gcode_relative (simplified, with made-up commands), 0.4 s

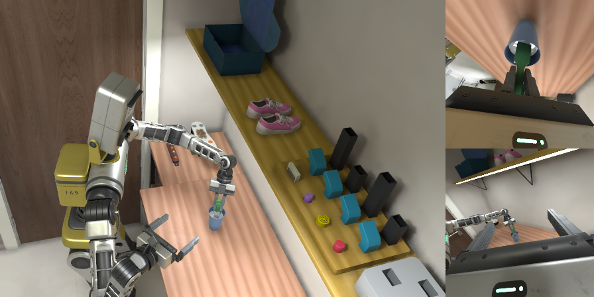R 300 -360 1300, 68 73 -7, 73 -68 2, 110. L 495 52 910, -12 -48 -87, 97 -24 0, 18. Base. Camera 226 -1117 2315, 15 73 -66, 99 -8 14

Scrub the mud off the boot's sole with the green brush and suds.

T2 G91 G1 X-0.6 Y2.4 Z51.8 A0.0 B0.0 C0.0 S0.0
